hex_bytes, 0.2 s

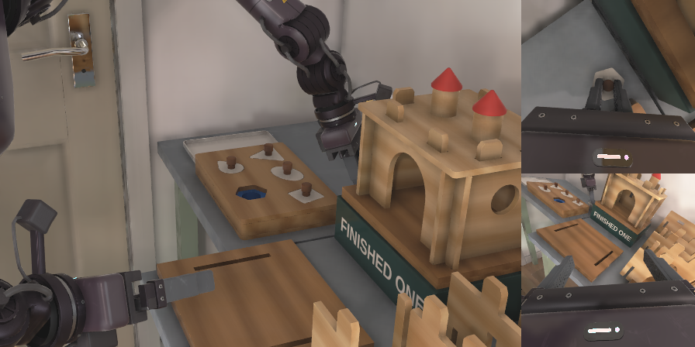R -97 442 644, 62 30 73, 77 -43 -48, 110. L 186 575 1161, 38 92 -12, -30 0 -95, 17. Base. Camera 629, 1 43 90, 100 -1 0

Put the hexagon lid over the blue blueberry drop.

80080080080080080000074487464B8AF80666AE47800800800
